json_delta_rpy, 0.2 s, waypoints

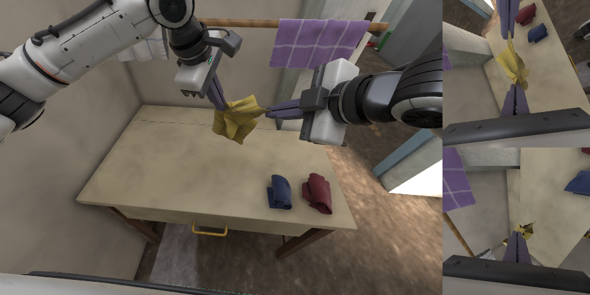R 493 -85 1107, 65 44 -62, -73 13 -67, 2. L 537 48 1091, 35 -24 -90, -88 24 -41, 3. Base. Head 6 49. Camera 148 8 1358, 66 7 -75, 10 -100 0

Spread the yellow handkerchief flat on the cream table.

{"right": {"position": {"x": 0.5, "y": -0.9, "z": -0.1}, "rotation": {"roll": 0.1, "pitch": 0.0, "yaw": 0.0}, "grip": 0.00}, "left": {"position": {"x": -0.3, "y": 0.2, "z": 0.0}, "rotation": {"roll": 0.9, "pitch": 0.0, "yaw": -0.1}, "grip": 0.04}, "base": {"forward": 0.4, "left": 0.0, "turn_left": 0.0}}
